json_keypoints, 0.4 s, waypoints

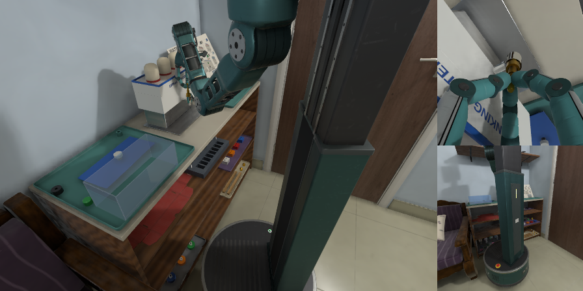R 336 -445 964, 5 -6 -100, -13 99 -6, 2, tips 0 -8 152, 9 5 152, -9 5 152. Base. Camera 127 516 1362, 6 -79 -61, -100 -6 -2
{"arm": {"points": [330.3, -438.5, 1083.5, 337.5, -456.4, 964.5, 334.7, -434.2, 963.1], "thumb": [0.0, -7.8, 152.0], "index": [8.8, 5.1, 152.0], "middle": [-9.3, 5.4, 152.0]}, "base": [0.0, 0.0, 0.000]}

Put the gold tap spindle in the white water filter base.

{"arm": {"points": [330.2, -438.3, 1067.7, 337.4, -455.2, 948.7, 334.9, -435.4, 947.5], "thumb": [0.0, 1.8, 146.8], "index": [-4.2, -2.6, 144.1], "middle": [3.9, -2.2, 144.0]}}
